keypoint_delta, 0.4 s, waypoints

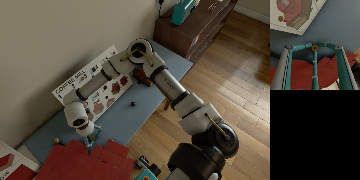R -207 907 244, 4 100 -5, 86 -6 -50, 25, tips 0 -20 199, 15 9 200, -17 10 199. Base. Camera 919, 2 85 53, 100 -3 0

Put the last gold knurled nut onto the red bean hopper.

R499501499517499493484501512t500511497i485491495m514492495 B500500500
